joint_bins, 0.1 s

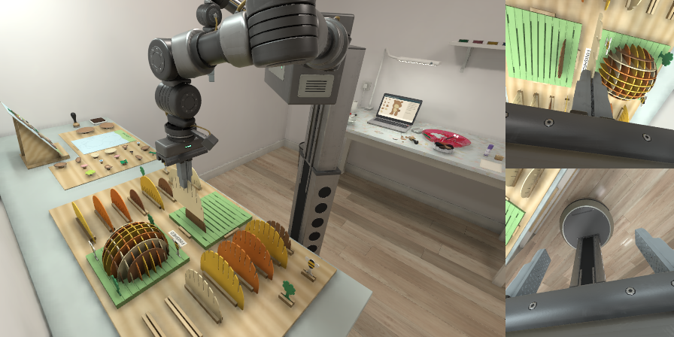R joints 119 19 -95 133 -74 23 -154, 368 -117 405, 0 0 -100, 0 -100 0, 110. L joints 106 58 -119 110 -73 2 86, 462 420 249, 1 1 -100, 82 58 1, 1. Torso joints 918. Base. Camera 416 985 613, -19 -85 -50, -98 19 5

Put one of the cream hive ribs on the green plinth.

128 128 128 128 128 128 128 255 122 121 130 136 131 122 143 0 128 128 128 128
